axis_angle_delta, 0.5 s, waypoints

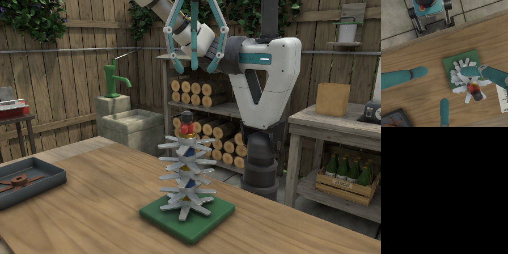R 410 59 317, 0 0 -100, 68 73 0, 60, tips 0 -37 200, 31 18 200, -31 18 200. Base. Camera 873 512 376, -67 -68 -29, -71 70 -1

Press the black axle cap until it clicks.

done
